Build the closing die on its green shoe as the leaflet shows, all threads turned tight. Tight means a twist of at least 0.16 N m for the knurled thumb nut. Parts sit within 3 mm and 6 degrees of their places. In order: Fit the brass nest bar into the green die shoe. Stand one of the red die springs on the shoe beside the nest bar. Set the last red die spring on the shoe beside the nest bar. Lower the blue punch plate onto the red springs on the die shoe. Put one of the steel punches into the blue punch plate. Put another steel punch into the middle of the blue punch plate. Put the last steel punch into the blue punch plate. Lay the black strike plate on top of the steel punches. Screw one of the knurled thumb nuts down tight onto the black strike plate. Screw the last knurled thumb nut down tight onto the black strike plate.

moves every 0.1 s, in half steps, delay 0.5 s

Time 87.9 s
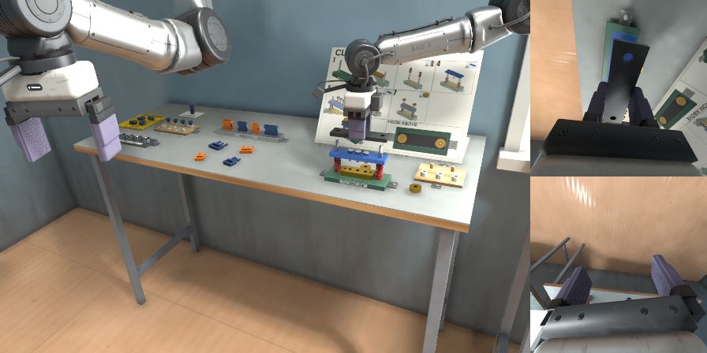C529 R435553366500600500401500516094e468532438 L551600474500600500549500587036e629532468

hold
hold
L500500500500502500500
L500504500
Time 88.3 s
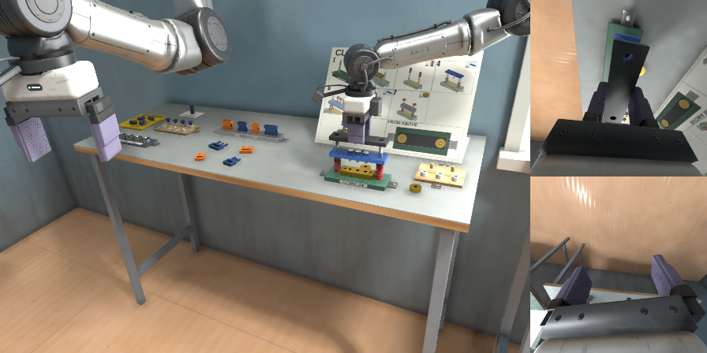C529 R435553367500600500401500516094e468532438 L551601474500600500548500587036e629532468

L500508500
L500512500
L500514500
L500518500
L500518500
L500516500
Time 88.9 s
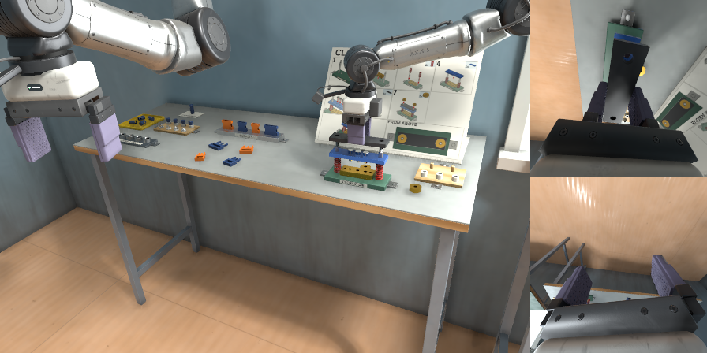C529 R435553367500600500401500516094e468532438 L551602474500600500549500587036e629533468

L500510500
L500504500
hold
hold
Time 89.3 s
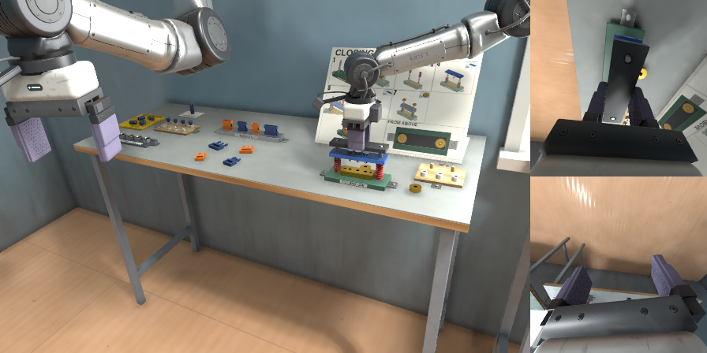C529 R435553367500600500401500516094e468532438 L551606474500600500549500587036e628533468

L502502498500500500511
hold
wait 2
L500500500
hold
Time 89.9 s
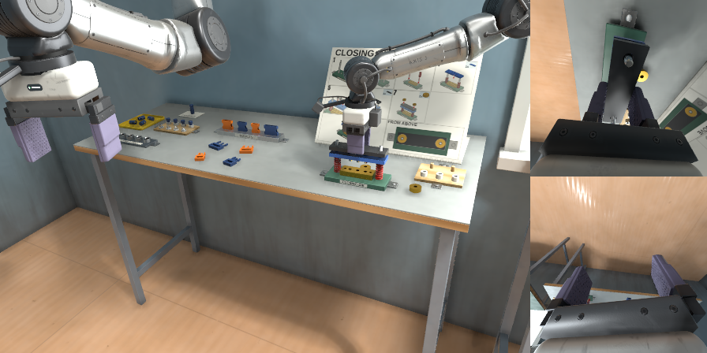C529 R435553367500600500401500516094e468532438 L551608474500600500549500587036e627534468

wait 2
L500486500
L500470500500498500500
L507456495500492500500
L519452488500482500505
L540466474500474500500
